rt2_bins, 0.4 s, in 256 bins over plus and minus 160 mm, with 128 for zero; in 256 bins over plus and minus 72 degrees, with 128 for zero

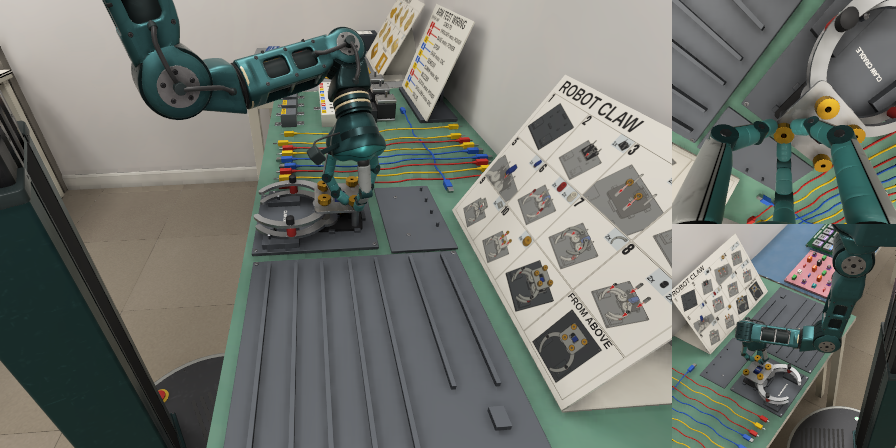R 370 -85 65, 1 0 -100, 28 96 0, 18, tips 0 -18 151, 15 9 151, -15 9 151. Base. Camera 17 -581 446, 43 69 -58, 84 -54 -2

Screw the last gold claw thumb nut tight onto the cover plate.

0 128 128 128 128 128 151 217 128 116 134 144 138 137 113 137 136 128 128 128
